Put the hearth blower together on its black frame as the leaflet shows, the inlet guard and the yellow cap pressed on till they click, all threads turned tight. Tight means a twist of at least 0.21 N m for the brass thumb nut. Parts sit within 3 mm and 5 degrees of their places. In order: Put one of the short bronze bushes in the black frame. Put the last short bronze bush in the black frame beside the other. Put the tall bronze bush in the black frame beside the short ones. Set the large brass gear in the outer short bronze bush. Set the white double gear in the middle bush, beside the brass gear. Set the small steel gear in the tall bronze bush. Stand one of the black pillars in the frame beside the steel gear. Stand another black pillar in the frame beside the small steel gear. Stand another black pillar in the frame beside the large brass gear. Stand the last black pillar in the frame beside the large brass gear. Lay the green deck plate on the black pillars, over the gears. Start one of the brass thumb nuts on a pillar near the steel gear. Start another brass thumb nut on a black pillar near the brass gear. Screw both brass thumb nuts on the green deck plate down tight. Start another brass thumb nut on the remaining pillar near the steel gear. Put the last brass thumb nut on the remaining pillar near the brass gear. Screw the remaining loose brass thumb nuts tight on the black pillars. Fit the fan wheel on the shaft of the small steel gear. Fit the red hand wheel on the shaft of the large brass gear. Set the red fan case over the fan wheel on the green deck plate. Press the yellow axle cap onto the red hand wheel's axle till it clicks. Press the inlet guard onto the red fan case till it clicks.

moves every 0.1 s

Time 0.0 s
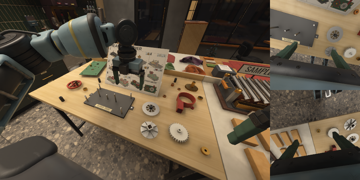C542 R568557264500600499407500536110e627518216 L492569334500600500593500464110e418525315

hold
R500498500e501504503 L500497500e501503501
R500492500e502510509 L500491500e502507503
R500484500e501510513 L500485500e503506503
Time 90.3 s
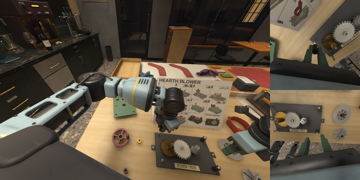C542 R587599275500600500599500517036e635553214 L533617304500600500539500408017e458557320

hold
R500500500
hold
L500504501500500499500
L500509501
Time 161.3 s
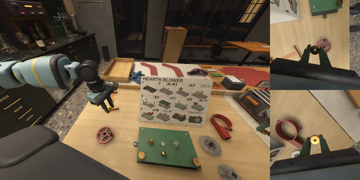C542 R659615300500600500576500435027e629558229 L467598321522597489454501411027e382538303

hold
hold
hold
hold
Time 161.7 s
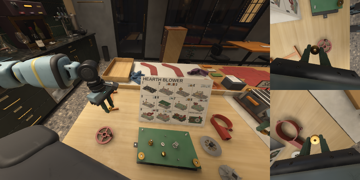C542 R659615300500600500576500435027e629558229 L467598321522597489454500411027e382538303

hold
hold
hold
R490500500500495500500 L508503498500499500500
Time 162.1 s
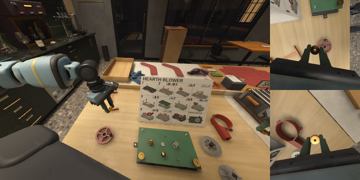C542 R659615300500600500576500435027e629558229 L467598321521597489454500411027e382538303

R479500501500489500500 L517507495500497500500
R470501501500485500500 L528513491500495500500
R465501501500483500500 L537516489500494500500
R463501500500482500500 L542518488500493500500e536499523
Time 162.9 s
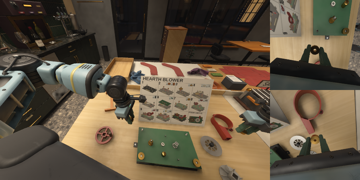C542 R631615300500600500598500478027e631560223 L497611312523597493470500405027e409539319

R463500502500481501500 L539516488500493500500
R462503501500481501500 L529515490500495499500
R462501501500481500500 L518511494500497499500
R462500501499482500500 L508505498
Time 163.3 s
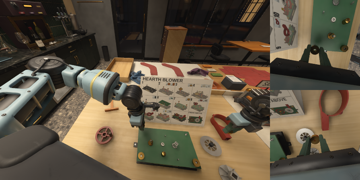C542 R614616301500600500600500507027e630561225 L510618308524597495477500403027e423543322

R462500501500482500500
R462501501500481500500 L500500500
R463501500500481500500
R463501501500481500500
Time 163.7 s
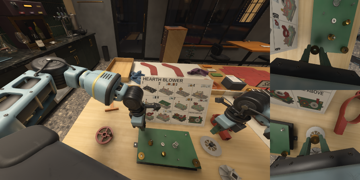C542 R598616301500600500594500534027e628562230 L510618308524597495477500403027e424544322

R462500501500481500500
R462501501499481501500
R462501501500482501500e490499518
R463501501500482500500
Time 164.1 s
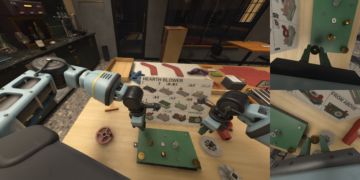C542 R582617301500600500581501559027e624563237 L510618307524597495477500403027e424544322

R464500501500482500500
R470502501500485500500
R478503501500489500500
R489503500500494500500
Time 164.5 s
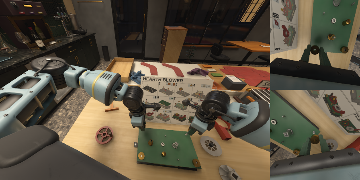C542 R570617302500600500567500574027e619564243 L510618307524597495477500403027e424544322

hold
R500500500
hold
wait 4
R500499501
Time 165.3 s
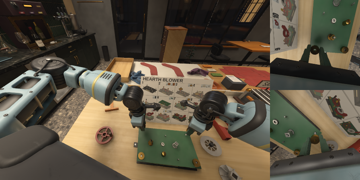C542 R569618302500600500564500577027e619564244 L510618307524597495477500403027e424544322

hold
hold
hold
R501505500 L499504500
R501511499 L499510500
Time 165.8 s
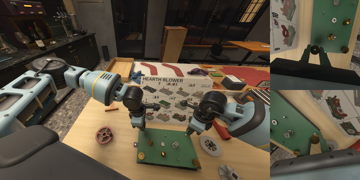C542 R569619302500600500564500577027e619564244 L510619308524597495477500403027e424544323

R500515499 L499514500
R500515500 L500515500e501505501
R500512500 L500512500
R500509500 L500508500
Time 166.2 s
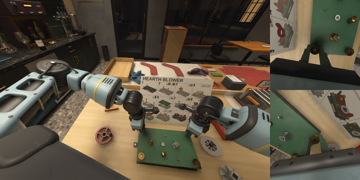C542 R569624302500600500564500577027e618567243 L510624307524597494477500403027e425546322

R500506500 L500506500
R500506500499503501500 L500506500
R500504500499521500500 L500504501
R500502500500540500500
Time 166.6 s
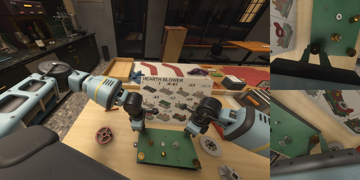C542 R569626302500600499579501562027e618569243 L510626308524597495477500403027e425548323

R500502500500550500500
R500502500500552500500
R500502499500552500500
R500502499500552500500e498505499
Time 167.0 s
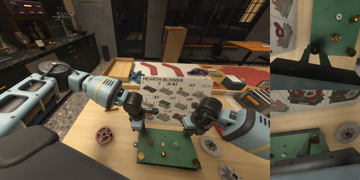C542 R569626302499600500600501491027e618572242 L510626307524597495477500403027e425548323

R500502499499551500500
R500502499499551500500
R500502499500553500500
R500502499499552500500
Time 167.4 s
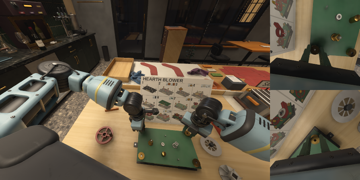C542 R569626302500600500565500424027e617575242 L510626308524597495477500403027e425548323

R500502499499552500500
R500502499500552500500
R500502500499552500500
R500502500499552500500e497507499
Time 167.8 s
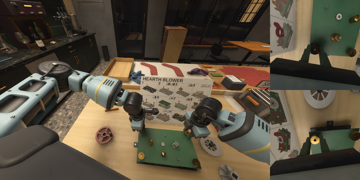C542 R569626302500600499496499400027e615579241 L510626308524597495477500403027e425548323

R500502500500552500500
R500502500500549500500
R500502500500531500500
hold
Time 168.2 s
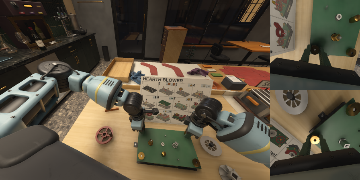C542 R569626302500600500444500417027e614582241 L510626308524597495477500403027e425548323

R500502500500502500500
hold
R500502500500500500510 L500502500500499500510
R500502500499500500507 L500502500500499500507
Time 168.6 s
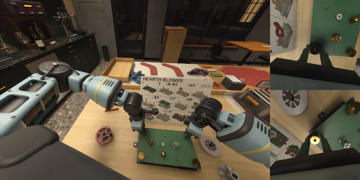C542 R569627302500600499443499418038e614582241 L510627307524597495478500402037e425548323

R500501500 L500501500500500500500
hold
R500500500501497500500
R500500500501477500500 L499500500501500504500
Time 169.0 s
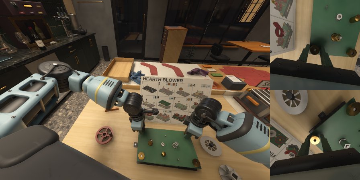C542 R569627302500600499448499415034e614582241 L510627307523597495478500403034e425548323

R500500500500457500500 L499501500502500508500
R500500500500447501500 L500501500502500511500
R501500500500445500500 L499501500502500512500
R500500500500444500500 L499501500503500511500
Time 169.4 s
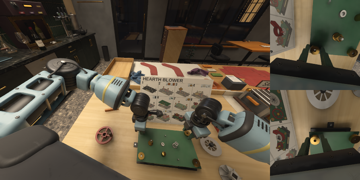C542 R569627302500600499522499403034e615578241 L509627308508600498478500403034e433546323

R499500500500444500500 L499501500502496510500
R500500500500444500500 L499500500501479506500
R500500500500445500500e504488502 L500500500500461502500e504499500
R500500500500445500500 L500500500500452500500
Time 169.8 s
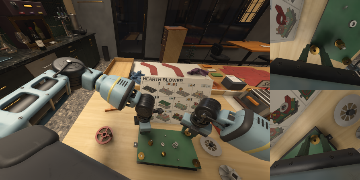C542 R569627302500600499587500450034e617574242 L509627308500600500516500401034e439545323

R500499500500445501500 L500500500500450499500
R500500500500444501500 L500500500500449499500e498503500
R500500501500445500500 L500500500500450499500
R500500500500445500500 L500500500500450500500
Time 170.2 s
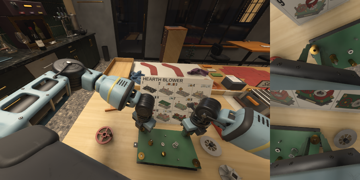C542 R569627302500600499595500530034e618571243 L509627308501600500579500439034e438546323

R500500500500445500500 L499501500499450500500e499503500
R500500500500444500500 L500500500500449499500
R500500500500444501500 L500500500500450499500
R500500500500444501500 L500500500500450500500e499503500
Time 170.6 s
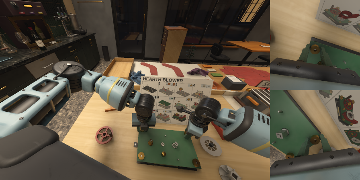C542 R569627302500600499543501590034e618568243 L509628308501600500600499509034e437548323

R500500500500445500500 L500500500500449500500
R500500500500445500500 L500500500500449500500
R500500500500444500500 L500501500500453499500e499503500
R500499500500444501500 L500500500500471499500
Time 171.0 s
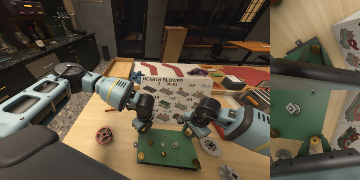C542 R569627302500600499462501593034e619566244 L509628308501600500571499571034e437550323

R500500500500445501500 L500500499500489500500
R500500500500445500500
R500500500500445500500e501492502
R500500500500445500500
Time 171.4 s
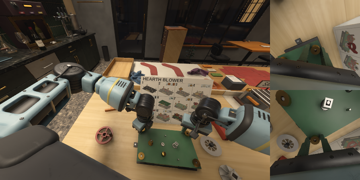C542 R569627302500600499411500545034e619563244 L509628308500600500568500574034e437549323

R500500500501445500500
R500500500500444500500
R500500500500448500500
R500500500500467500500
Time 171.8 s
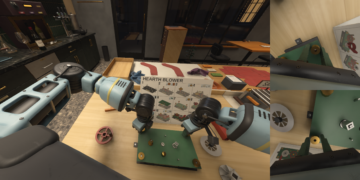C542 R569627302500600499408499461034e619561244 L509627308500600500568500573034e437549323

R500500500
hold
R500500500500500500483 L500500500500500500483
hold
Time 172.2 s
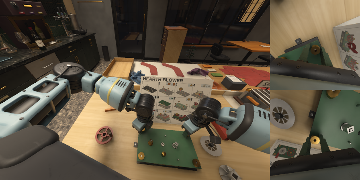C542 R569627302500600499410499457028e619561245 L509627308500600500568500573034e437549323

R500500500
hold
hold
hold
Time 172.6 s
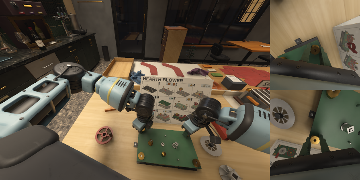C542 R569627302500600499410499457027e619561244 L509627308500600500568499573028e437549323

hold
hold
R500500500500504500500 L500500499500504500500
R500500500500523500500 L500500499500522500500
R500500500500543500500 L500500499500542500500e501496500
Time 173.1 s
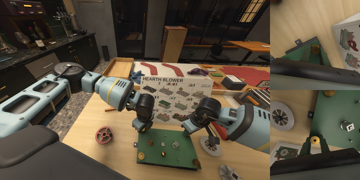C542 R569627302500600499404500471027e619561244 L509627308501600500577499564027e437549323

R500500500500553500500 L500500499500552501500
R500500500500556500500e500502499 L500500500500554501500
R500500500500556500500 L500500500500554500500
R500500500500555500500 L500500500500554501500e502494500
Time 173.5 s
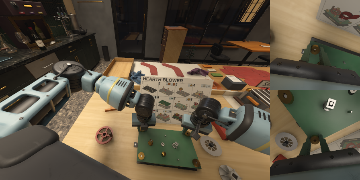C542 R569627302500600499408500539027e619563244 L509628308501600500600499501027e437548323

R500500500500555500500 L500500500500553501500
R500500500500556500500 L500500500500554501500
R500500500500555500500 L500499500500554501500e503495500
R500500500500556500500 L500499500500554501500
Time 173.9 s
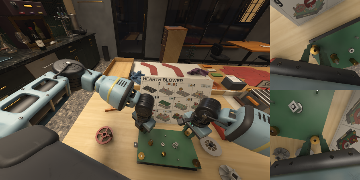C542 R569627302500600499476501597027e619566243 L509628308501600500563499422027e438546323

R500500500500556500500 L501499499501554501500e503495500
R500500500500555500500 L501499499501554500500
R500500500500555500500e499503499 L501499499500554500500e503495500
R500500500500556500500 L501499499500554500500
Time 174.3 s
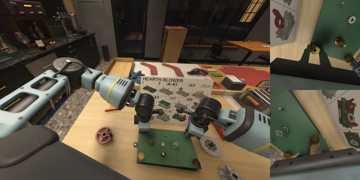C542 R569627302500600499555501584027e618568243 L509628308501600500488500401027e439545323

R500500500500556500500 L501499499501554500500
R500500500500555500500 L501499499501554500500e502496500
R500500500500555500500 L501499499500554500500
R500500500500556500500 L501499499500554500500e502495500
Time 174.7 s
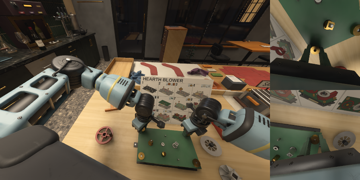C542 R569627302500600499599500517027e618571242 L509628308501600500421500439027e439543323

R500499500500555500500 L501499499501554500500
R500499500500555500500e498505499 L501499499501554500500
R500499500500555500500 L500499499500553500500
R500499500500556500500 L500499499500554500500e503496499
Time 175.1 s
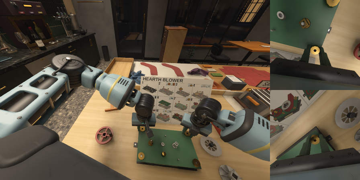C542 R569627302500600499579500439027e617574242 L509628308501600500401501514027e439542323

R500499500500555500500 L500499499500554501500
R500499500500555500500 L500499499500553501500
R500499500500556500500 L500499499501554500500e501497500
R500499500500556500500 L500499499501554500500
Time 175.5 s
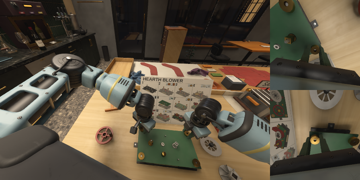C542 R569627302500600499509499400027e615578241 L509628308501600500441501581027e440541323

R500499500500555500500e497507499 L500499499500554501500
R500499500500552500500 L500499499500550501500
R500499500500533500500 L500499499501532500500
R500499500500512500500 L500499499500512500500
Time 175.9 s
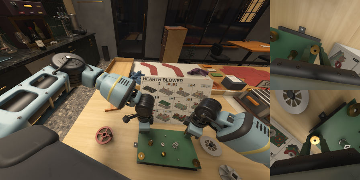C542 R569627302500600499444499417027e614582240 L509628308501600500504500600027e440541323

hold
hold
R500499500500500500510 L500499499500500500510
R500499500500500500507 L500499499500499500507
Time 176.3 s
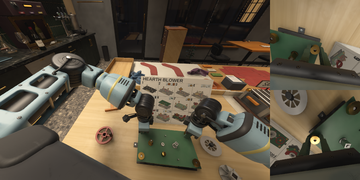C542 R569627302500600500443499418037e614582240 L509628308501600500506500600028e440541323

R500500499
hold
R500501499500496500500 L500500501500496500500
R500501500500477500500 L500500501500477500500e501498500
